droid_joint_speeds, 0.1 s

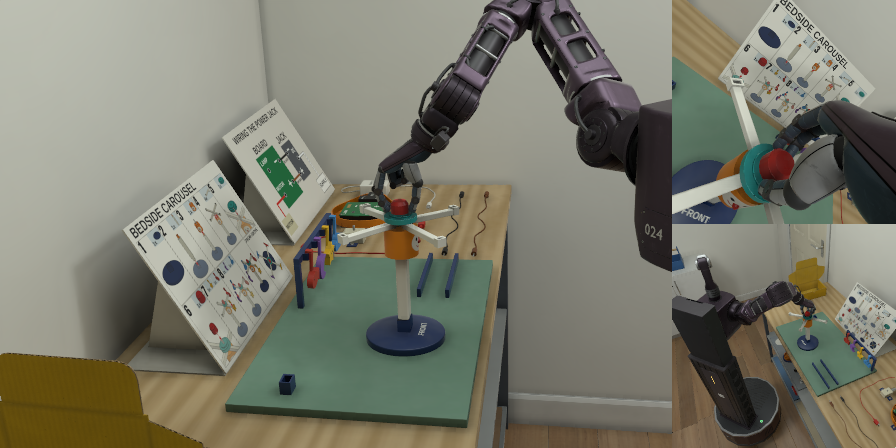R joints 18 133 -30 140 70 -53 98, 322 -395 263, 0 0 -100, 67 -74 0, 30, tips 14 18 104, 20 60 105, 5 61 105, -9 35 48, -18 35 43. Torso joints 628. Base. Camera 1028 799 730, -41 -85 -34, -88 46 -7

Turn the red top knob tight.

[0.06, 0.28, -0.60, -0.36, 0.88, 1.61, -2.53, 0.54, 0.000, 0.000, 0.000, 0.000, 0.000, 0.000, 0.000, 0.000, 0.000, 0.000, -0.010, 0.002, -0.001, 0.010, 0.022, -0.001, 0.000, 0.000, 0.00]
